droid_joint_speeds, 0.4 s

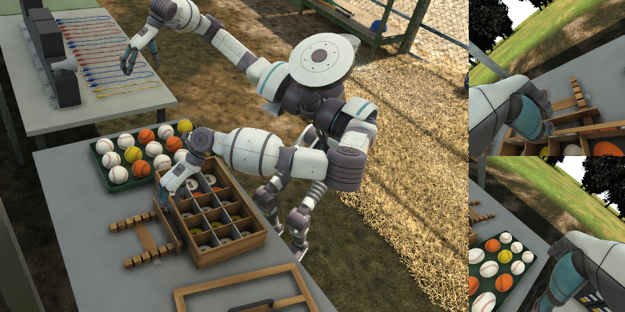R joints 95 104 -25 112 -84 83 -157, 532 -594 343, 1 0 -100, 99 -15 1, 119, tips 21 -14 152, 30 130 154, 6 130 155. L joints 147 19 -104 96 70 -72 78, 822 -94 140, 2 3 -100, -100 6 -2, 13, tips 21 -41 153, 33 -74 155, 9 -75 155. Torso joints 260. Base. Camera 1471 595 1170, -62 -44 -65, -65 75 11

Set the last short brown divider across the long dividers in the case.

[0.00, 0.00, 0.01, -0.01, 0.00, 0.01, 0.00, 0.00, 0.000, 0.000, 0.000, 0.000, 0.000, 0.000, 0.000, 0.000, 0.000, -0.08, 0.07, 0.06, -0.15, 0.16, 0.36, -0.73, 0.89, 0.000, 0.000, 0.000, 0.000, 0.000, 0.000, 0.000, 0.000, 0.000, -0.005, 0.000, 0.000, 0.000]
